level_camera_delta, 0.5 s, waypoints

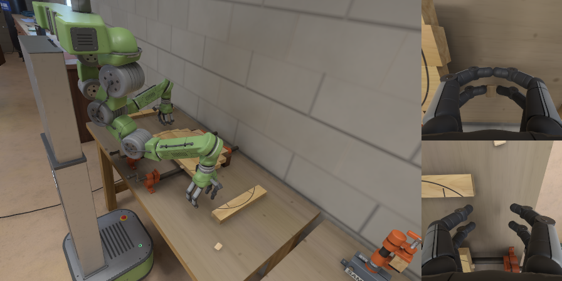R 51 685 677, 0 100 0, -77 0 -64, 65, tips 18 -41 147, 18 41 147, -18 41 146, -18 -40 146. L -204 727 1340, 1 100 1, -65 0 76, 0, tips 18 8 130, 18 -5 130, -18 -16 131, -18 16 131. Base. Camera 807, 7 52 85, 99 -13 0

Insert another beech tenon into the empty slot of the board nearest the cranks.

R500500500500500500501t500500500i500500500m500500500r500500500 L471481299499501501500t500499500i500501499m500503499r500497499 B500500500
